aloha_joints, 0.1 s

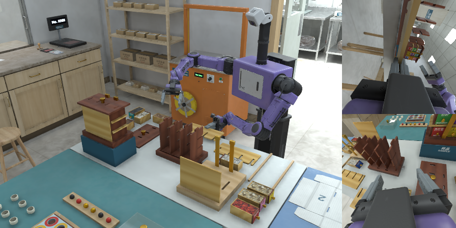R joints 96 71 84 112 -72 -36 0, 588 -191 219, 60 60 -53, 71 -70 0, 94. L joints 34 -3 75 88 -105 138 -44, 380 -100 17, 100 10 -1, 1 0 100, 7. Torso joints 715. Base. Camera 1497 1310 1009, -46 -77 -44, -85 53 -3
[0.601, -0.046, 1.315, 1.534, -1.836, 2.405, -0.768, 0.08, 1.670, 1.243, 1.460, 1.954, -1.253, -0.626, 0.004, 1.00, 0.715, 0.000, 0.000, 0.000]

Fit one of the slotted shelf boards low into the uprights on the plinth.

[0.601, -0.032, 1.349, 1.598, -1.873, 2.414, -0.841, 0.00, 1.670, 1.243, 1.460, 1.955, -1.253, -0.626, 0.004, 1.00, 0.715, 0.000, 0.000, 0.000]
